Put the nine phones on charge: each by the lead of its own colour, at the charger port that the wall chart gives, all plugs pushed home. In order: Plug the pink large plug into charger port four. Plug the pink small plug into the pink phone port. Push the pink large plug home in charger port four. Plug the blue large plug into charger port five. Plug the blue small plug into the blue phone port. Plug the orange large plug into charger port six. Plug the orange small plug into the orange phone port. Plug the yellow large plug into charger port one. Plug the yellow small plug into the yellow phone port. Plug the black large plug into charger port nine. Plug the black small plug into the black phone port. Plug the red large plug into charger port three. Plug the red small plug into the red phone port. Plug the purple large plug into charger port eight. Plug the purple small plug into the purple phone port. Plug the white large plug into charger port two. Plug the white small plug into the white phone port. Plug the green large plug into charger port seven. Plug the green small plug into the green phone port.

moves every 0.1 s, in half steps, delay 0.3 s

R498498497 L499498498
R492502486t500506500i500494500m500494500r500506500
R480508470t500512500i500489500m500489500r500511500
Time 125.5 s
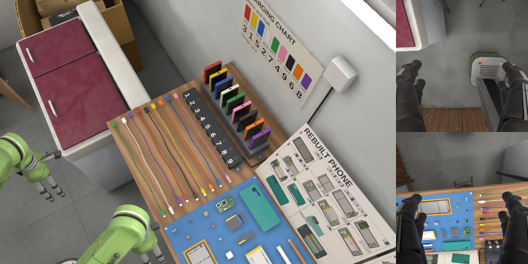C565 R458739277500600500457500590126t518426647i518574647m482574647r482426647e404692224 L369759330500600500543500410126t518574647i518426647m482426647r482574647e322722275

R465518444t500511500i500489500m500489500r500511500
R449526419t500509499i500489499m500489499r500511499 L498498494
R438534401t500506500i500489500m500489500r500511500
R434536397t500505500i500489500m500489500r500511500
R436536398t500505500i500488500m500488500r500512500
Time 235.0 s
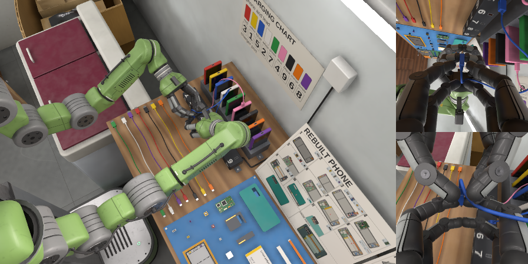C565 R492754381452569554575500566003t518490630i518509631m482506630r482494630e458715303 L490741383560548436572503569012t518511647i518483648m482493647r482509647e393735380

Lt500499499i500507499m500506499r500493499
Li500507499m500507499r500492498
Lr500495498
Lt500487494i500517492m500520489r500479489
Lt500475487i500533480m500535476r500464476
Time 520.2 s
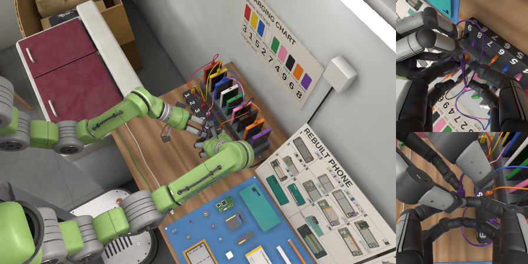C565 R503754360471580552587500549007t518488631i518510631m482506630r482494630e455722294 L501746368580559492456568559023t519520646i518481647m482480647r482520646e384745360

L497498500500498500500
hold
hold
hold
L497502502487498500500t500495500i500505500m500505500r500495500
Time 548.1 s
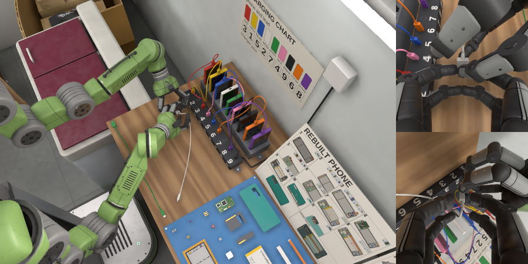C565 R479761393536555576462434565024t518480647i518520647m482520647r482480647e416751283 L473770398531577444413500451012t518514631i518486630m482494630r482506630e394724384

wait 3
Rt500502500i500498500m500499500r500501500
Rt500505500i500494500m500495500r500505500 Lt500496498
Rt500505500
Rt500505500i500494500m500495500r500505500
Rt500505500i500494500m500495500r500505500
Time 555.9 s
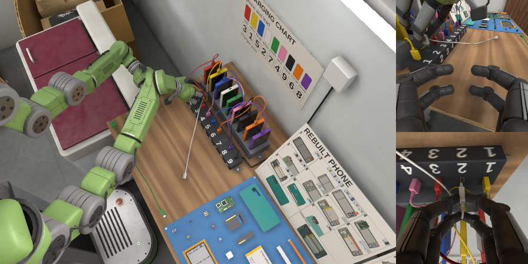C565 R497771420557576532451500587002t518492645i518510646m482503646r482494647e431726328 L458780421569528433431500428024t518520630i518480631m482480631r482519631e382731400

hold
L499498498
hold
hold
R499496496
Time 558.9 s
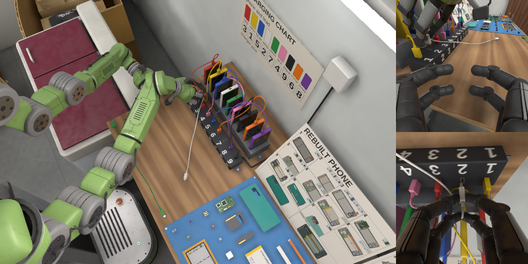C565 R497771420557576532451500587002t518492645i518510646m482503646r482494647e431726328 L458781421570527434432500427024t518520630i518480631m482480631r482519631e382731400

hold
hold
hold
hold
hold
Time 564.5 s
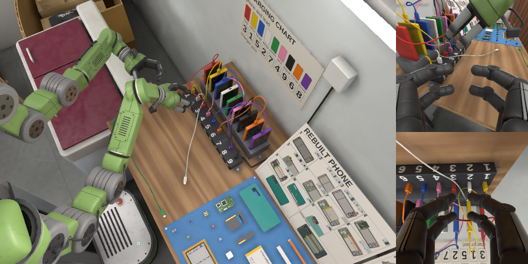C565 R482760405558574534450500587018t519484647i518517647m482517647r482483647e422737313 L453762427574527438436500423024t518520630i518480631m482480631r482519631e377727397

R499498498
hold
hold
L496496495
L498496494
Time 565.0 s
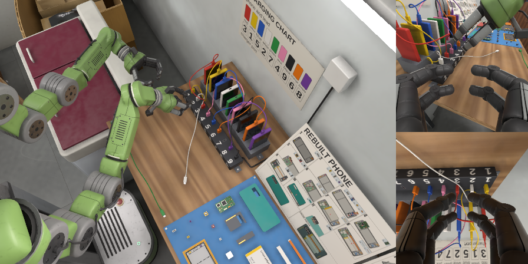C565 R481760404558574533451500587018t519484647i518517647m482517647r482484647e422737313 L454762428574527438436499423024t518520630i518480631m482480631r482519631e377727397

L499496496
hold
R498498497
hold
Rt500497501i500502501m500502501r500497501
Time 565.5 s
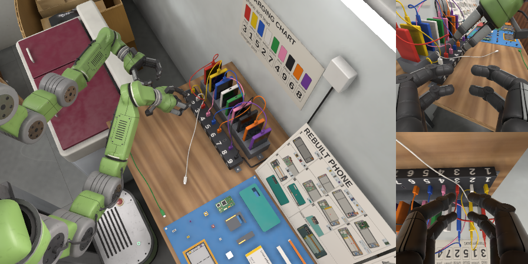C565 R481760404558574533451500587018t519484647i518517647m482517647r482484647e422737313 L453761427574527439436500423024t518520630i518480631m482480631r482519631e377727396

Rt500483504i500516504m500516504r500483504
Rt500464505i500537505m500537505r500463505
Rt500453500i500549500m500549500r500451500
Rt500461496i500542496m500542496r500458496
Rt500475494
Rm500511496
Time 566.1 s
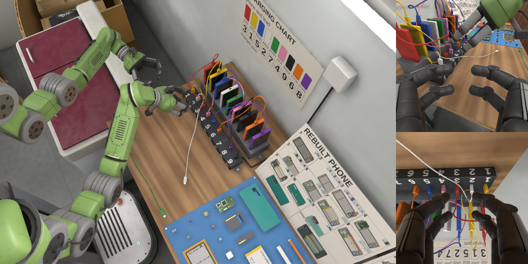C565 R481760404558574533451500587082t519450652i518549652m482549652r482452652e422737313 L453761427574527439436500423024t518520630i518480631m482480631r482519631e377727396

hold
hold
Rt500501500
R500500493501506502500t500512500i500495499m500494500r500505499 L496498495502502499500
R498502481502516503500t500514500i500490499m500489500r500510499 L492496489502508499500
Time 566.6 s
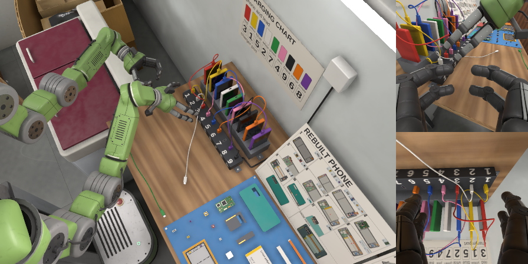C565 R481760404558574533451500587126t519425646i518573647m482573647r482427647e422737313 L453761427574527439436500423024t518520630i518480631m482480631r482519631e377727396

R498504464506532508500t500512500i500489500m500488500r500511500 L482494479500514500500
R499508446507548512500t500507500i500489500m500489500r500511500 L466490468500524500500
R501510434509560516500t500505500i500488500m500488500r500512500e501498502 L461490465500526500500e503484508
R501508432509564516500t500505500i500489500m500488500r500511500e502500503 L467492473500522500500e503490508
R500504430509566516500t500505500i500489500m500488500r500511500 L478496484500514500500
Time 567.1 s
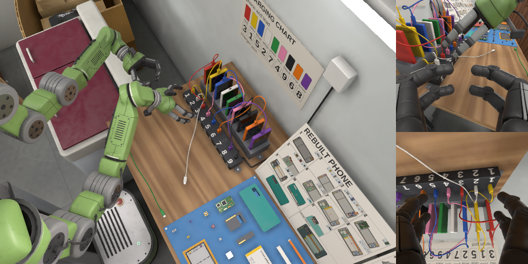C565 R481761398560576525466495594107t519440647i518563647m482562647r482437647e421737312 L450761424569527433431500428024t518520630i518480631m482480631r482519631e377725397

R501502429509566516500t500506500i500488497m500488496r500512497 L490496493
R503504430509566516500t500507500i500488494m500488492r500512494
R503504428509566518500t500508500i500488488m500487486r500512488
R503504428509568518500t500509497i500488486m500488487r500512486
R503508428509568516500t500509494i500489490m500489492r500511490
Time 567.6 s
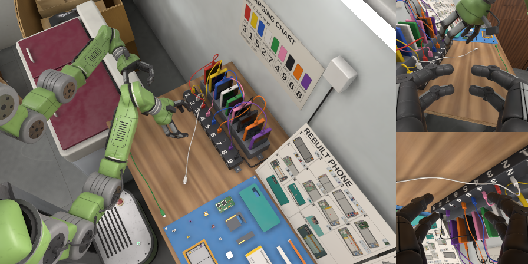C565 R481763380555583498525485596081t519448647i518545645m482543645r482455645e423736311 L444759420560527425422500438024t518520630i518480631m482480631r482519631e377723398

R503514428509566516500t500509491i500489495m500490497r500511495
R503518428509566518500t500510488i500490499m500490499r500510499
R503520428509566518500t500511489m500494499
R502522426510566517500t500509494i500495500m500494500r500505500
R502528426510566517500t500507498i500495500m500496500r500505500
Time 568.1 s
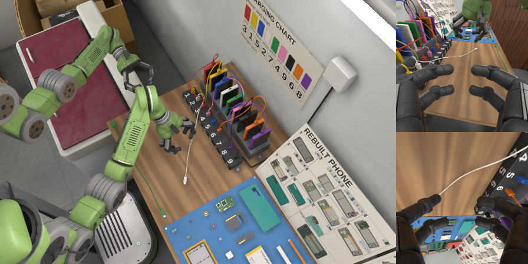C565 R481766361534592479577485562048t519463639i518527631m482526631r482473631e427730307 L444759420560527425422500438024t518520630i518480631m482480631r482519631e377723398

R503534428509564516500t500505500
R503536438508554514500t500505500
R501530454506538511500t500507500
R500518473503524508500t500504498i500495498m500495498r500505498
R499508488t500502499i500500499m500500499r500500499
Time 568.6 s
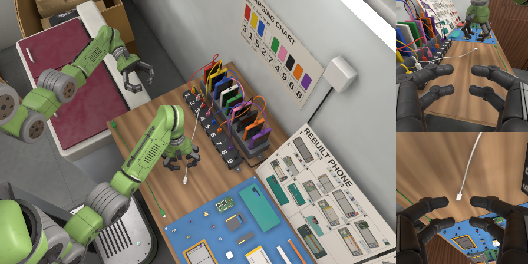C565 R481774342506597476600496507027t519475631i518518631m482518631r482481631e430726297 L444759420560527425422500438024t518520630i518480631m482480631r482519631e377723398

Rt500501499i500498499m500498499r500502499
Rt500502501i500502501m500502501r500498501
Ri500502501m500502501
R500498497
hold
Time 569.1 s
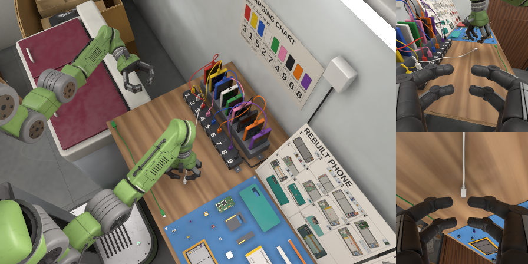C565 R481778338498597478600500492020t519480630i518516630m482516630r482484630e431726295 L444759420560527425422500438024t518520630i518480631m482480631r482519631e377723398

R503500498
hold
hold
Re496474498
Re496474498
hold
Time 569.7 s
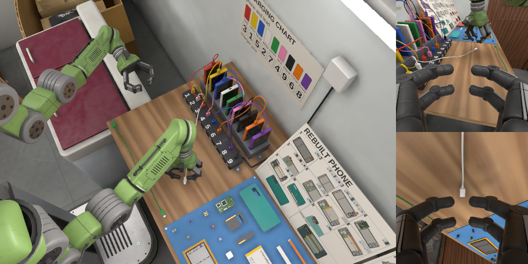C565 R482778338498597478600500492020t519482631i518518631m482518630r482483631e431726295 L444759420560527425422500438024t518520630i518480631m482480631r482519631e377723398

hold
R498512487500502500500
R498524474
R498534464500504500500
R498538464502506499500
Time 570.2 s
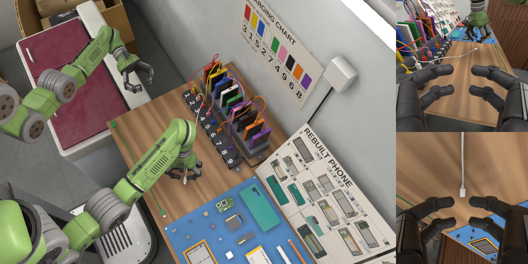C565 R482779337498597478600500491020t519482631i518518631m482518630r482483631e430724294 L444759420560527425422500438024t518520630i518480631m482480631r482519631e377723398

R498536471
R497530482
R498524491
R499522496
R500516497
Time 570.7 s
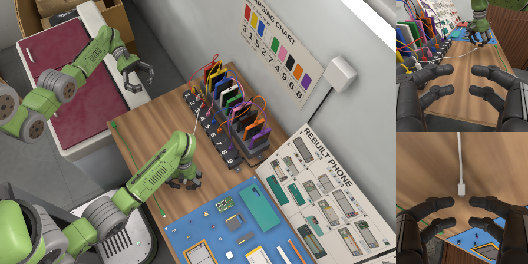C565 R481787330497598478599500488020t519482631i518518631m482518630r482483631e428729289 L444759420560527425422500438024t518520630i518480631m482480631r482519631e377723398

R499514498
hold
hold
hold
hold
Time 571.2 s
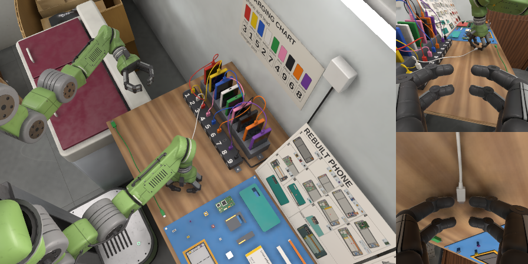C565 R481792330497598478599500488020t519482631i518518631m482518630r482483631e428731289 L444759420560527425422500438024t518520630i518480631m482480631r482519631e377723398

hold
R498502497
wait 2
Ri500499500 Lt500502502i500498502m500498502r500502502
Rt499500500 Lt500513511i500487511m500487511r500514511
Lt500530517i500467517m500467517r500533517
Lt500542514i500458514m500458514r500542514
Rt500499500 Lt500537506i500463506m500463506r500537506
Lt500525499i500475499m500474499r500526499
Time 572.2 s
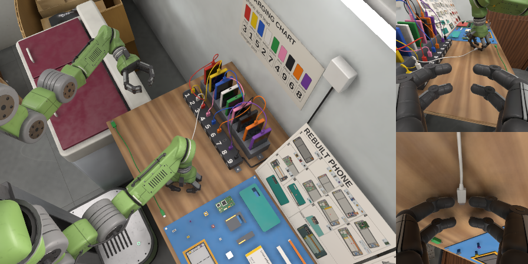C565 R481792330498598478599500488019t518483630i518517630m482518630r482483631e427731289 L444759420560527425422500438065t518540645i518459645m482460645r482540645e377723398

Rt500499501i500500501 Lt500513498
hold
R499500498 Lt500502500
hold
Rt501504500i500495500m500495500r500505500 L503496490504504499500t500489500i500505500m500506500r500494500
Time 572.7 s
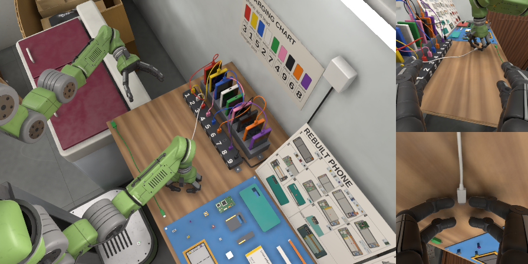C565 R481792330498598478599500488019t518482630i518517630m482518630r482483631e427731289 L444759420560527425422500438126t518574646i518427647m482427647r482573647e377723398

L506492478510512497500t500487500i500511500m500511500r500488500
Rt500504500i500495500m500495500r500505500 L512488466518516491500i500511500m500512500r500488500
Rt500503500i500495500m500495500r500505500 L520482460525518486500t500493499i500510499m500511499r500489499
Ri500498500m500495500r500505500 L525478456531518484500t500494500i500510500m500511500r500489500
Rt500498500i500501500m500495500r500505500 L531476454536520481500t500495500i500511500m500511500r500488500
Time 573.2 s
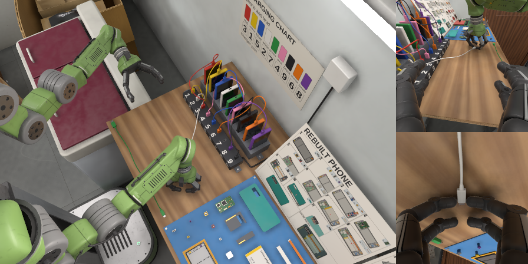C565 R481792330498598478599500488011t519486630i518513630m482514631r482487631e427731289 L445758416556531423418507444110t518562647i518436647m482436647r482563647e378722396

Rm500495500r500505500 L539476453537520479500t500495500i500512500m500512500r500487500
Rm500495500r500505500 L547474452539518478500t500494500i500511500m500512500r500488500
Rt500502500i500498500m500499499r500502499 L549474453540516477500t500493500i500511500m500512500r500488500
Rt500505499i500494498m500496497r500505497 L551474454539516475500t500492500i500511500m500512500r500488500
R499496498t500507497i500490496m500492494r500508494 L549474453539516475500t500491500i500512500m500512500r500488500
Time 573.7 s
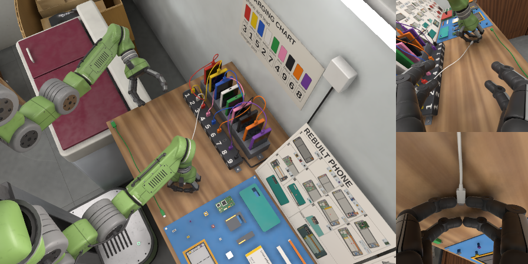C565 R481792330497598478599500488011t518485630i518513630m482507631r482493631e427731289 L455753404549547427414537466085t518554647i518452647m482453647r482546647e380725387

R499488498t500506497i500490495r500508494 L549474453538516477500t500491500i500512500m500512500r500488500
R499474498t500506497m500491495r500508495 L549474455536516475500t500491500i500512500m500512500r500488500
R500462500t500504498i500493497m500494497r500505497 L550474457538514474500t500489500i500512500m500512500r500488500
R505454514507496502500t500503500i500496499m500497499r500503499 L544474462539510475500t500488500i500511500m500505500r500495500
R514452532515490504500t500503499i500496498 L533476470539508475500t500488500i500506500m500505500r500495500
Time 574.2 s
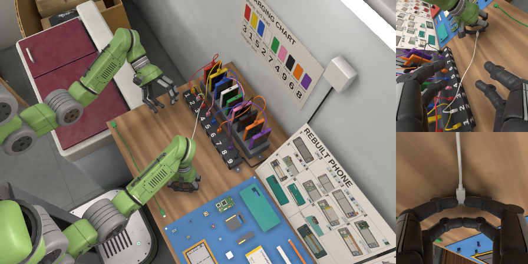C565 R481790330498598478599500488007t518488630i518511630m482506629r482495630e427730289 L469747393551561439422562497056t518540647i518469647m482470647r482529647e384729379

R524452552526484505500i500495497m500496498r500504498 L524476479539506475500t500488500i500505500m500504500
R533452570536478508500i500495497m500496498r500503498 L521476484539504475500t500498499i500504499m500505499r500495499
R537452579540474507500r500504498 L514476489538502477500t500496498i500510497m500511497r500490497
R537452582542474509500t500504497i500494497m500495497r500505497 L508476494539502478500t500496500i500501500m500501500r500499500
R534454582542474509500i500493497m500494497r500506497 L499476496540504477500t500496500i500503499m500503499r500498499
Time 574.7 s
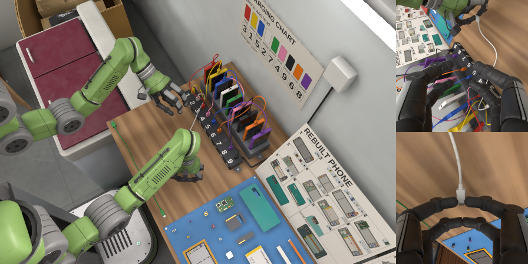C565 R486778341495600495600505500008t518487631i518511630m482507630r482494630e432725292 L478741386561567458438573528028t518524647i518480647m482479647r482520647e384734373

R532454579543474507500t500505497i500492496m500493496r500507496 L489476496540506477500t500494499i500506498m500506498r500494498
R521454572543474507500t500506497i500491495m500492496 L488480497538506481500t500499501i500497501m500497501r500503501
R508452564543474507500i500490495m500492495r500508495 L496486495535504483500t500500501
R497454560543474507500e515494504 L506492495528504487500e494524489
R492458556543476507500 L508500497522502489500
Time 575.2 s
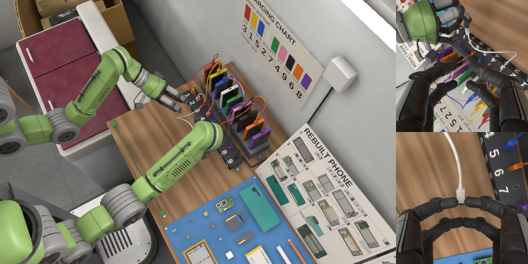C565 R495765363484594530596508527007t518488630i518511630m482506630r482495630e444720298 L479735386573565480455568557016t518519645i518487645m482487645r482513644e378739367

R492464546536478508500 L507504502514500492500
R493472533526484505500 L504506505508498497500i500499500
R494484519517492502500i500492496m500493497r500507496 L499508506504498499500
R496492508508496501500t500503499i500495497m500496498r500504498
Ri500496498m500497499r500503498 L497500500
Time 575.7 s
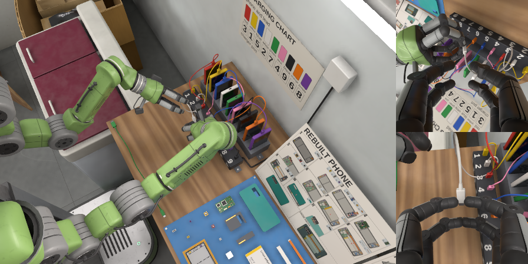C565 R493755378470579554588501548007t518488630i518511630m482506630r482495630e450718300 L481735387578561491461561569023t518520647i518481647m482481647r482519646e377743364

hold
Rm500497498 L499500498
hold
hold
L498500501
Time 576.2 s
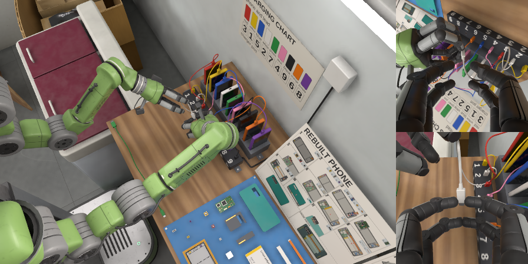C565 R493754379468577556587500549008t518488631i518511631m482506630r482494630e450718300 L481736387579561492461560570024t518520647i518480647m482481647r482519646e376743364

hold
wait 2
L509510498496502495500
L519522498492504493500
L528526497492504493500
L531526494496502495500
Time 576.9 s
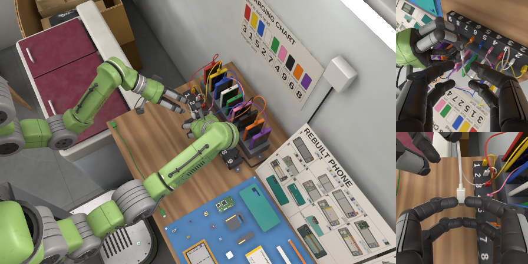C565 R493754379468577556587500549008t518488631i518511631m482507630r482494630e450718300 L482737387579560491462561569024t518520647i518480647m482481647r482519646e376744364

L530524493
L524516495
L516512495
L512508496
hold
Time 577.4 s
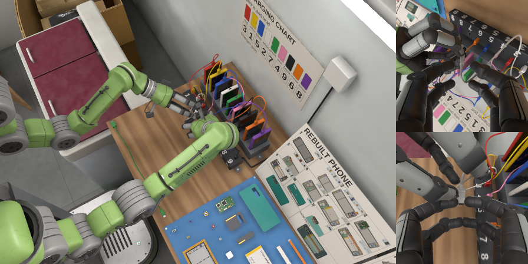C565 R493754379468577556587500549008t518488631i518512631m482507630r482494630e450718300 L489743387581557487465565568024t518520647i518480647m482481647r482520647e378745365

L500502497
Lr500501500
hold
hold
L500498500496508498500t500497500i500503500m500503500r500498500
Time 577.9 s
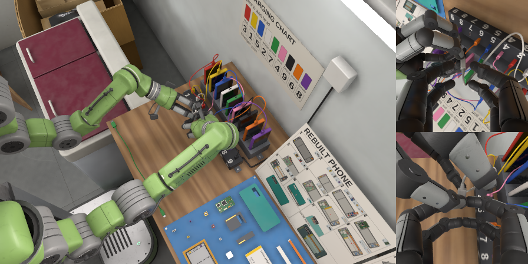C565 R493754379468577556587500549008t518488631i518512631m482507630r482494630e450718300 L491745386581557487465565568024t518520647i518480647m482481647r482520646e379746365

L501500502493514498500t500495500i500505500m500505500r500496500
L502500503494512499500t500495500i500505500r500496500
Lt500495500i500506500m500505500r500496500
Lt500495500i500506500m500505500r500496500
Lt500495500i500506500m500505500r500496500
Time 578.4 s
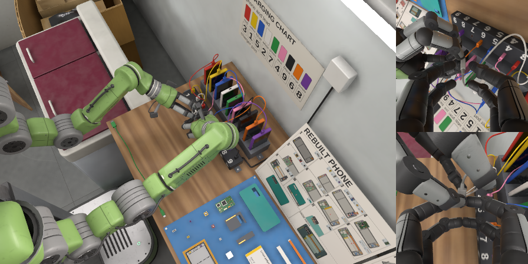C565 R493754379468577556587500549008t518488631i518512631m482507630r482494630e450718300 L492745386580556480470567568016t518516647i518484647m482484647r482517646e381745367

Lt500495500i500506500m500505500r500496500
Lt500495500i500503500m500505500r500496501
Lt500500499i500501499m500505500r500496500
Lm500505500r500495500
Lm500506500r500494500
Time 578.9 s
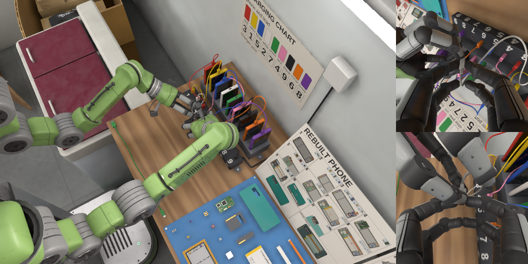C565 R493754379468577556587500549008t518488631i518512631m482507630r482494630e450718300 L492745386580556479470567568005t518510647i518489648m482491647r482512647e381745367

Lm500506500
Lm500506499r500492499
Lr500491498
Lt500494498i500510496m500513494r500486494
Lt500482491i500526486m500530482r500470482
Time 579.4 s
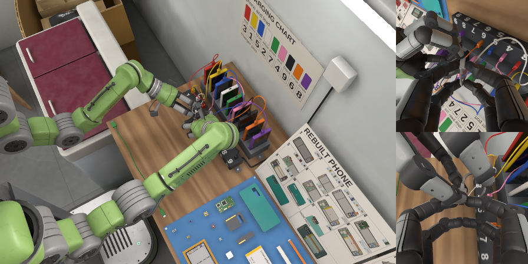C565 R493754379468577556587500549008t518488631i518512631m482507630r482494630e450718300 L492745386580556479470567568007t518511646i518489647m482494648r482510649e381745367

Lt500472484i500539473m500542467r500457468
Lt500470481i500541469m500544463r500455464
Lm500542465r500456465
Lt500472482
Lr500457466
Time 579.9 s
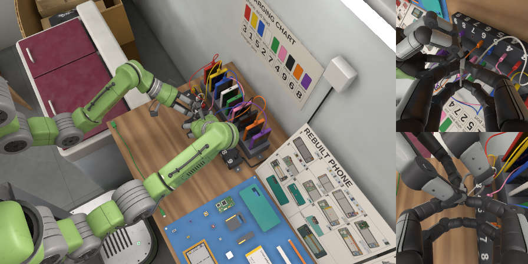C565 R493754379468577556587500549008t518488631i518512631m482507630r482494630e450718300 L492745386580556479470567568001t518509646i518491646m482498646r482506647e381745367

Rt500502499i500496498m500497499r500503499
Rt500501500i500499500m500499500r500501500
Rt500499500i500501500m500501500r500499500
Rt500499500m500501500
Rt500498500i500502500m500502500r500498500
Rt500497500i500503500m500503500r500497500
Rt500494500i500506500m500507500r500493500
Rt500493500i500507500m500511500r500489500
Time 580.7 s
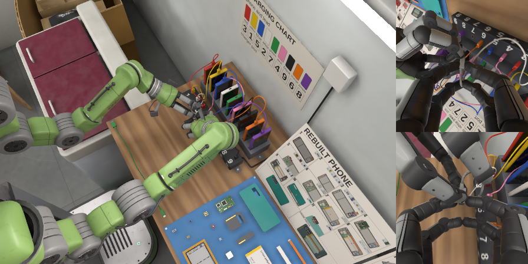C565 R493754379468577556587500549011t518486631i518513631m482508630r482493631e450718300 L492745386580556479470567568001t518508645i518491646m482498646r482507647e381745367

Rt500496499i500505499r500490500
hold
Rt500501500
hold
hold
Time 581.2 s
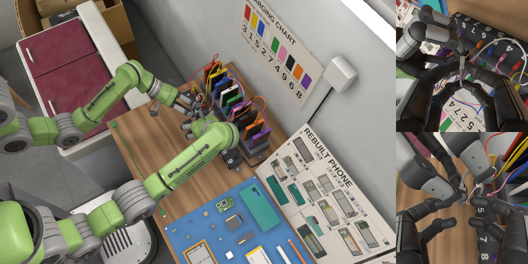C565 R493754379468577556587500549025t518479630i518520630m482519630r482481631e450718300 L492745386580556479470567568001t518508645i518491646m482498646r482507647e381745367

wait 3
R498498497
R501494492
R504488485
R506480475
R509476466e506498488 L499498498501500502500e503498500
R513474465503502500500 L505496504508498504500
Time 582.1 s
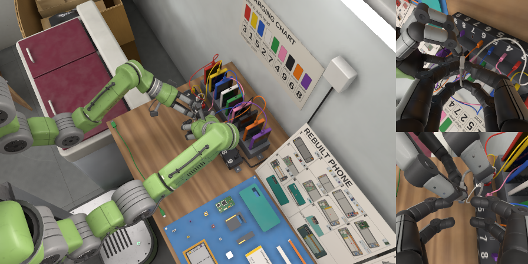C565 R494753377469577556587500549024t518480631i518520630m482520630r482480631e450718299 L492745387580556479470567568001t518508645i518491646m482498646r482507647e381745367

R514478472504504502500 L516494511515498506500
R508486484504502502500 L530490523524496512500
R502496496504502502500 L540486533533496517500
R504502505510506503500 L545484536538494521500
R509504508516512505500 L546482538540494520500
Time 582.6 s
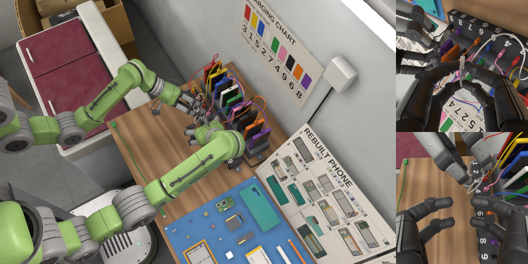C565 R497747370469575558588499548024t518480631i518520630m482520630r482480631e451717295 L495744389577562487466558574001t518508645i518491646m482498646r482507647e386742368

R511506512523516508500 L546482538541494521500
R511506514526516508500 L545482536541494521500
R510508517526516508500 L545484533539494518500
R512508519526518508500 L548486534535494516500
R512510519526518508500 L548492534526496511500
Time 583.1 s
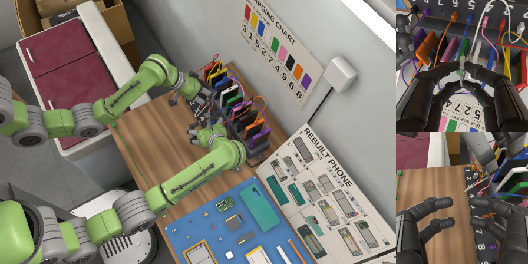C565 R499749374472563572592497538024t518480631i518520630m482520630r482480631e450722292 L508741401564576515455521587001t518508645i518491646m482498646r482507647e405732370

R513510520529518508500 L550496533515498506500
R511510522529518508500 L547500529
R510510520526518508500 L543500527
R508508517522518506500 L534502522
R506508515521516504500 L522502513
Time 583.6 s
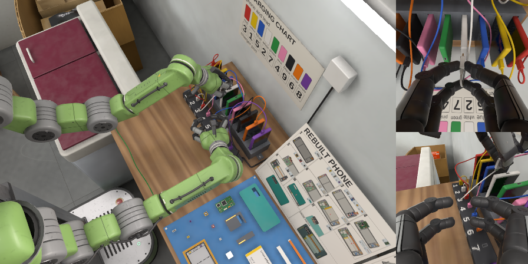C565 R504751380481541589597498522024t518480631i518520630m482520630r482480631e446730289 L522739410555577531451500587001t518508645i518491646m482498646r482507647e418722372

R504504512518510504500 L509504506
R502504509512508503500 L501506502
L497504500502500499500
R498500501503502500500
L497498500
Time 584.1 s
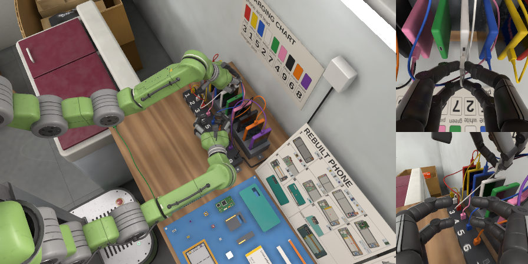C565 R506752384490525596599500510024t518480631i518520630m482520630r482480631e443735288 L527740413556577531451500587001t518508645i518491646m482498646r482507647e422718374

hold
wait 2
L496498501
R496496501
hold
hold
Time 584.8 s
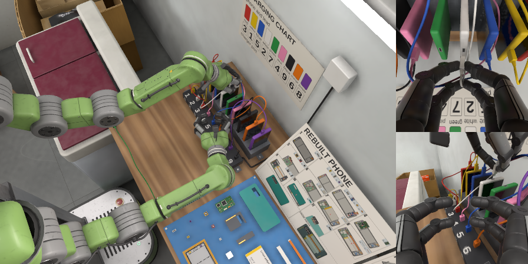C565 R507753384491524597600500509024t518480631i518520630m482520630r482480631e443735288 L527740413556577531451500587001t518508645i518491646m482498646r482507647e422719373

hold
L497502502496500495500
L497506502492500493500
L495508504492500493500
L497504502
L497506500
